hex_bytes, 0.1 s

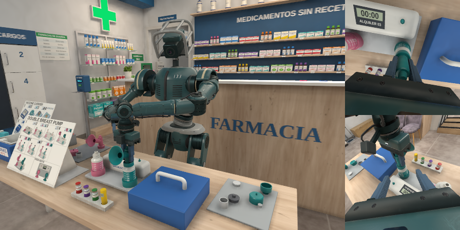R -239 308 943, 21 51 -83, -97 0 -24, 70. L -198 379 823, -1 100 0, 84 1 -55, 27. Base. Camera 522, 0 23 97, 100 2 0

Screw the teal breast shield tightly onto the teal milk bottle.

8008008008008008005D3802800820800800800FF3800800800
